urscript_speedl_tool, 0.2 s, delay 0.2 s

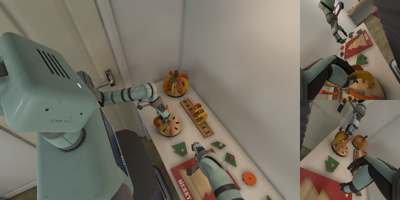R 139 784 245, 0 100 0, -7 0 100, 42, tips 13 12 105, 18 66 105, 3 67 105. L -2 788 439, -1 100 0, -79 -1 61, 4, tips 13 -30 104, 20 -48 105, 6 -47 105. Base. Camera 936, -8 80 59, 100 10 0

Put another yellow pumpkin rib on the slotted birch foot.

speedl(in_tool([0.001, -0.001, -0.001, 0.00, 0.00, 0.00]), a=5) # right
rq_move(122) # right
set_thumb([0.000, 0.000, 0.000]) # right
set_index([0.000, 0.000, 0.000]) # right
set_middle([0.000, 0.000, 0.000]) # right
speedl(in_tool([0.002, 0.000, -0.001, 0.00, 0.00, 0.00]), a=5) # left
rq_move(255) # left
set_thumb([-0.008, 0.001, -0.002]) # left
set_index([0.000, 0.000, 0.000]) # left
set_middle([0.000, 0.000, 0.000]) # left
set_base([0.000, 0.000, 0.00])
